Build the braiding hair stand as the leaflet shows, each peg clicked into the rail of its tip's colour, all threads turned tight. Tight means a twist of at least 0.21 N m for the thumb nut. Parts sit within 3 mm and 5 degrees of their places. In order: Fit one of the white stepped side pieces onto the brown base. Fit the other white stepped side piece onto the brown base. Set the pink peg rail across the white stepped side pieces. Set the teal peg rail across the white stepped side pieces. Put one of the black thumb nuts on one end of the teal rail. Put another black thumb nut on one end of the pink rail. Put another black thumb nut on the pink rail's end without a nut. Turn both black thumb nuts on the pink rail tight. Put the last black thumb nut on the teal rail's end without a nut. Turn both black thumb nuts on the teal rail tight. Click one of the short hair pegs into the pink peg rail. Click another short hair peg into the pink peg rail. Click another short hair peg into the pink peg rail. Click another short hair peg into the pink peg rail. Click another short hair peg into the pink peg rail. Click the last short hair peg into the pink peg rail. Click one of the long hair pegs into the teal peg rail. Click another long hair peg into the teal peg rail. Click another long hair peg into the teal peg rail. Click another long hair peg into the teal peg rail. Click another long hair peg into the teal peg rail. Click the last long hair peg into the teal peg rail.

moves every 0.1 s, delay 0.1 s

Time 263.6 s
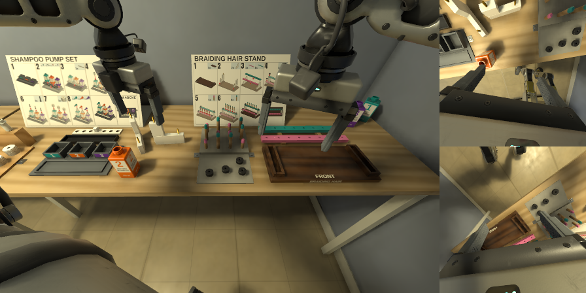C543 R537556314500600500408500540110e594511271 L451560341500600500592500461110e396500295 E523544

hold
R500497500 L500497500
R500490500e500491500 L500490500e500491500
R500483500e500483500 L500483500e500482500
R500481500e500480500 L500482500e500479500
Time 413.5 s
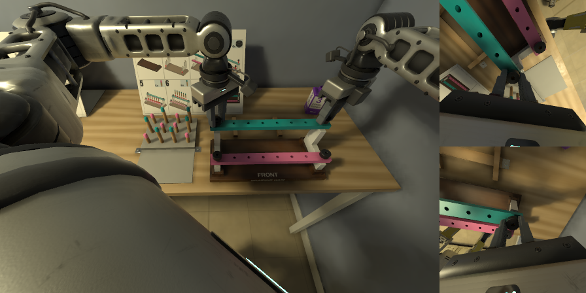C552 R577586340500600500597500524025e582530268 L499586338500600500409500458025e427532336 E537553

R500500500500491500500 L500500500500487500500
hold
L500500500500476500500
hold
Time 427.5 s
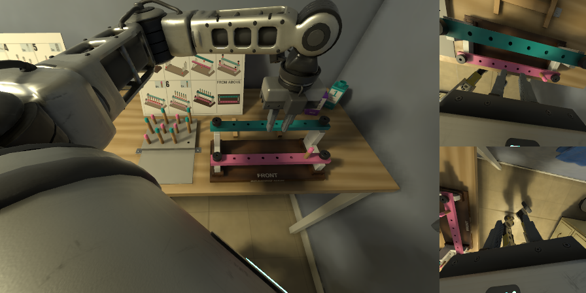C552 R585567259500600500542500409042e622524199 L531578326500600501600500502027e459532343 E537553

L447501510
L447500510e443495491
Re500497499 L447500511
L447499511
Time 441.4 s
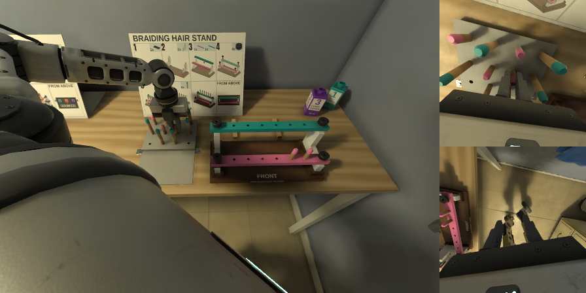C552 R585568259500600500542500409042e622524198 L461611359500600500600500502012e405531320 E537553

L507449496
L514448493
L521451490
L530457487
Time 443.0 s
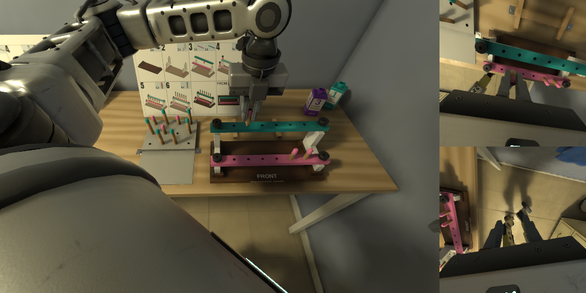C552 R585568259500600500542500409042e622524199 L528574327499600500600501502012e459529343 E537553

L543520480
L533531485
L522538490
L510536495
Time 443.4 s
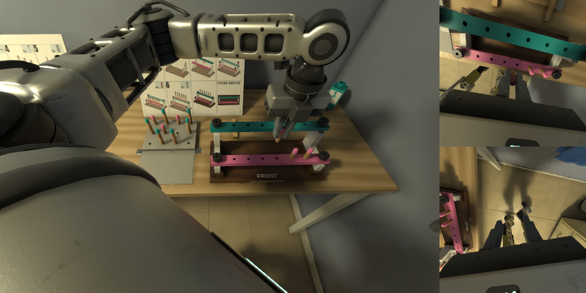C552 R585568259500600500542500409042e621524199 L542584320499600500600501502012e474535341 E537553

L504528498
L501517500
L500509501
hold
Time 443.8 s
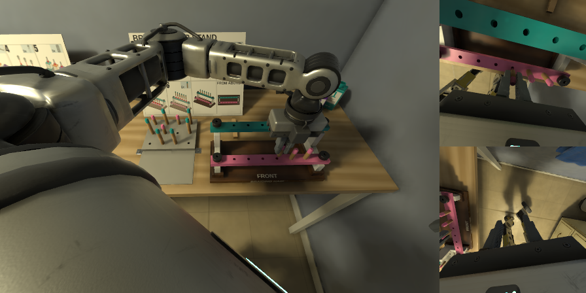C552 R585568259500600500542500409042e622524198 L544594319500600500600500502012e475540340 E537553

L499501500
hold
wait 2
L500501500
L500503500
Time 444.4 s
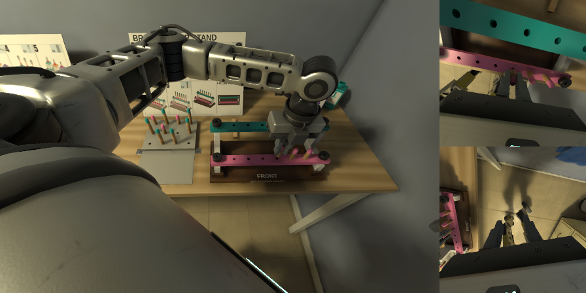C552 R585568259500600500542500409042e622524198 L543595319500600500600500502012e475540340 E537553

L500505500
L500505500
L500505500
L500505499
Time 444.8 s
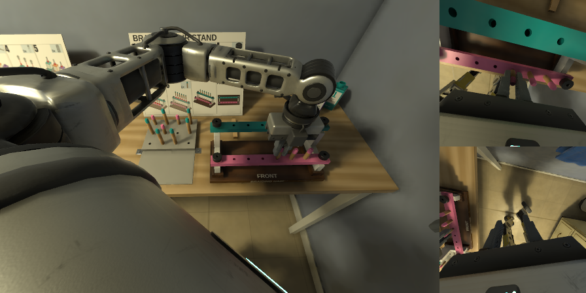C552 R585568259500600500542500409042e622524198 L543597319500600500600500502012e475541340 E537553

L500506500
L500508500
L500509500
L500510500
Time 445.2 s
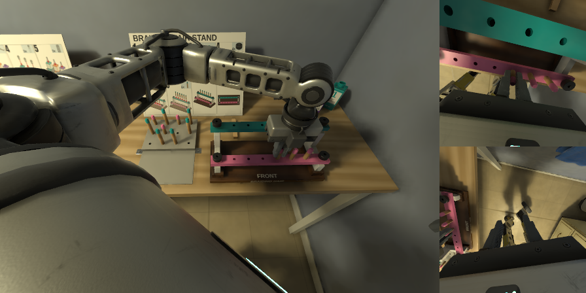C552 R585568259500600500542500409042e622524199 L544598319500600500600500502012e475542340 E537553

L500512500e499501500
L500510500
hold
L500507500
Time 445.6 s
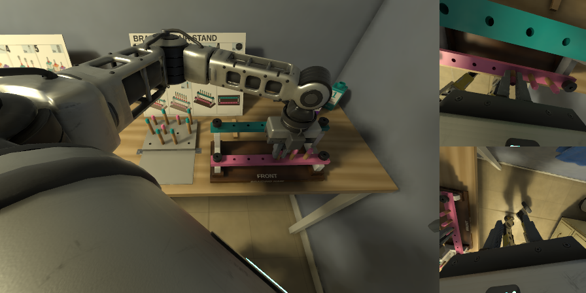C552 R585568259500600500542500409042e622524199 L544599320500600500600500502012e475541340 E537553

L500505500
L500502500
L500500500
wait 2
L500500500500500500515
hold
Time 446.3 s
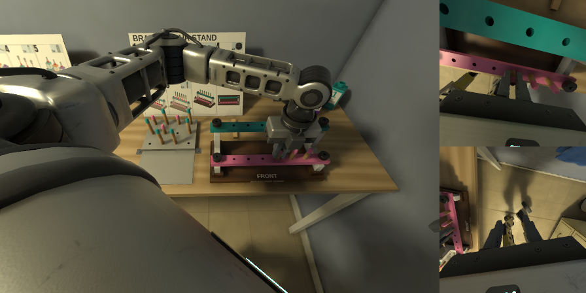C552 R585568259500600500542500409042e622524198 L543599319500600500600500502012e475541340 E537553

hold
hold
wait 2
L500486500
L498470500
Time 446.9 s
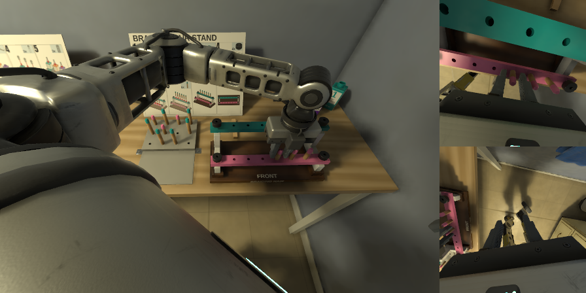C552 R585568259500600500542500409042e622524198 L543599319500600500600500502027e475540340 E537553

L490459504
L480457508
L466467514
L455482519
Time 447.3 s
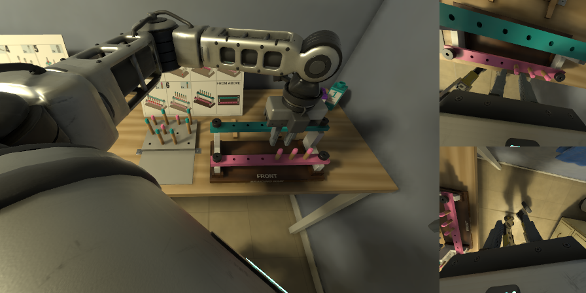C552 R585568259500600500542500409042e621524198 L537582322500600500600500501027e466533342 E537553

L449493521
L447498521e443496496
L447500522e443496491
L447500522e442497486
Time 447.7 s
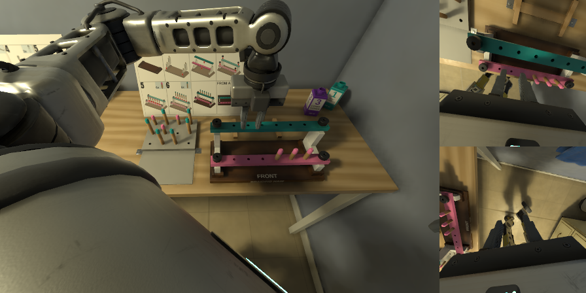C552 R585568259500600500542500409042e622524198 L513579332500600500600500502027e441532341 E537553

L447500522e446495482
L447500522
L448499521
L447500521
